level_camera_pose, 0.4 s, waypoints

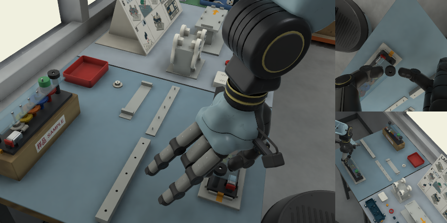R 133 436 333, 0 100 0, -94 0 -35, 33, tips 0 -30 157, 30 119 162, 0 27 160, -30 124 157. Camera 502, 5 66 75, 100 -8 0
R533609333500600500406500465033t500500500i500500500m500500500r500500500

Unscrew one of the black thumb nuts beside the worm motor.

R533609333499600500409499541033i500505496r500499500
